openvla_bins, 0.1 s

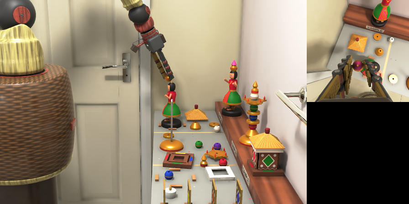R 62 -118 1760, 42 82 40, 33 27 -90, 29. Camera 591, -1 -96 -28

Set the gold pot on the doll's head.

131 124 116 128 132 129 54
